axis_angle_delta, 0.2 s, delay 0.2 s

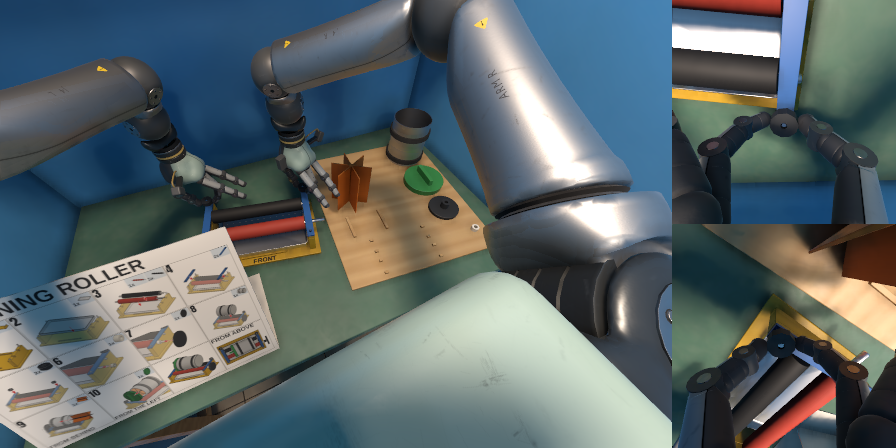R 601 -171 921, -2 -4 -100, -89 -45 4, 25, tips 0 -25 145, 23 102 129, 0 18 147, -23 103 129. L 670 79 920, -2 -6 -100, 25 97 -6, 25, tips 0 22 145, 23 -103 129, 0 -20 147, -23 -102 129. Base. Head -27 54. Camera 122 -34 1413, 53 -27 -81, -45 -89 0

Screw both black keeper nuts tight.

right position: 0.0 0.0 0.0; rotation: 0.02 0.02 -1.00 3.0; gripper: 0.8; thumb: 0.0 0.8 -0.2; index: 0.0 -0.6 0.5; middle: 0.0 -1.0 -0.4; ring: 0.0 -0.7 0.6
left position: 0.0 0.0 0.0; rotation: -0.07 -0.12 -0.99 3.1; gripper: 0.7; thumb: 0.0 -1.4 -0.6; index: 0.0 0.9 0.8; middle: 0.0 2.2 -0.9; ring: 0.0 0.8 0.7
base: 0.0 0.0 0.0
